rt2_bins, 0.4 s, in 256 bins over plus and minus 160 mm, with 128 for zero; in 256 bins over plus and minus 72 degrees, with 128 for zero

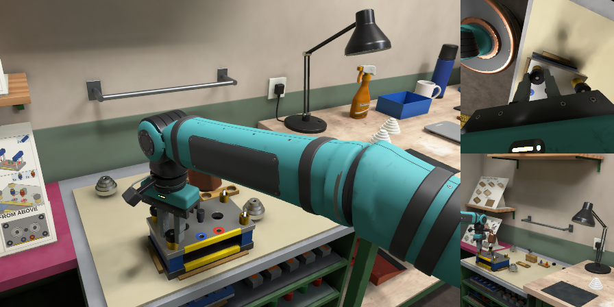R 455 -38 117, 0 0 -100, 98 19 0, 27. Camera 8 333 601, 56 -69 -45, -77 -64 4

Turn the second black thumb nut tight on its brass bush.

0 128 128 128 128 128 128 163
